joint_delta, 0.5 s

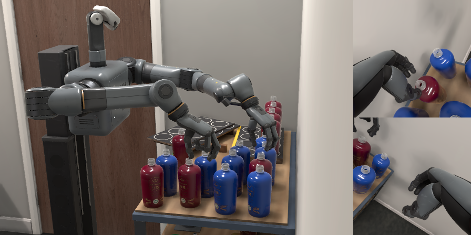R joints -32 101 36 120 84 -57 33, 522 -409 275, 0 0 -100, 100 0 0, 40, tips 17 18 124, 26 75 125, 6 75 124, -13 40 67. L joints 83 17 -66 67 59 -63 38, 687 -137 215, 0 0 -100, -86 51 0, 40, tips 17 -19 123, 26 -75 125, 6 -75 125, -13 -40 66. Torso joints 609. Base. Camera 755 -1728 803, -22 93 -29, 98 22 -3

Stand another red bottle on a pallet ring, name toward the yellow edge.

Rt500500500i500500500m500500500r500500501 L470492485496474527508488t500495500i500507500m500507500r500500500 B500500500
